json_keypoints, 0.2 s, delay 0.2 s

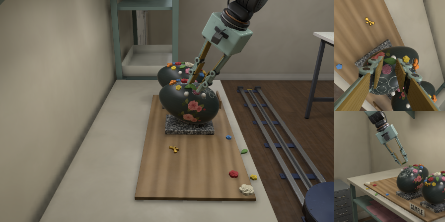R 896 274 1094, 39 -27 -88, 68 -56 47, 33. Base. Camera 965 1257 1446, 4 -90 -43, -100 -4 -1
{"arm": {"points": [848.2, 306.1, 1199.7, 877.5, 289.0, 1081.6, 913.5, 259.4, 1106.6]}, "base": [0.0, 0.0, 0.000]}

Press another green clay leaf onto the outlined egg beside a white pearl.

{"arm": {"points": [799.6, 266.3, 1196.0, 827.9, 245.6, 1078.8, 861.0, 218.6, 1101.5]}, "base": [0.0, 0.1, 0.000]}
